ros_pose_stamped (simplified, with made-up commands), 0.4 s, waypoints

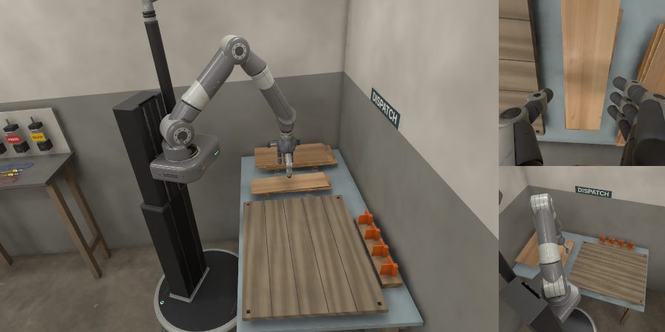R 413 353 157, 0 0 -100, -38 93 0, 106, tips 0 -65 176, 30 64 178, 0 64 178, -30 64 178. Base. Camera 772 -969 1041, -33 78 -53, 94 34 -9
pose: {position: {x: 0.4132, y: 0.3532, z: 0.1573}, orientation: {x: 0.192, y: -0.981, z: 0.001, w: 0.003}}
gripper: {position: 0.1056}
thumb: {thumb_x: 0.0000, thumb_y: -0.0653, thumb_z: 0.1760}
index: {index_x: 0.0303, index_y: 0.0636, index_z: 0.1781}
middle: {middle_x: 0.0000, middle_y: 0.0636, middle_z: 0.1781}
ring: {ring_x: -0.0303, ring_y: 0.0636, ring_z: 0.1781}
base: {forward: 0.0000, left: 0.0000, turn_left: 0.000}

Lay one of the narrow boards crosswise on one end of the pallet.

pose: {position: {x: 0.4103, y: 0.3661, z: 0.1531}, orientation: {x: 0.200, y: -0.980, z: -0.002, w: -0.001}}
gripper: {position: 0.1061}
thumb: {thumb_x: 0.0000, thumb_y: -0.0658, thumb_z: 0.1759}
index: {index_x: 0.0303, index_y: 0.0640, index_z: 0.1781}
middle: {middle_x: 0.0000, middle_y: 0.0640, middle_z: 0.1781}
ring: {ring_x: -0.0303, ring_y: 0.0640, ring_z: 0.1781}
